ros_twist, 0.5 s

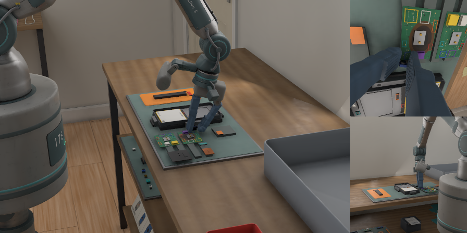R 508 167 31, -26 -2 -96, -96 -7 27, 14. Base. Camera 574 -1356 706, -7 92 -39, 100 6 -4

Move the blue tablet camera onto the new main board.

twist: {linear: {x: 0.000, y: 0.000, z: 0.000}, angular: {x: 0.00, y: 0.01, z: 0.00}}
gripper: {position: 0.010}
cmd_vel: {linear: {x: 0.000, y: 0.000}, angular: {z: 0.000}}
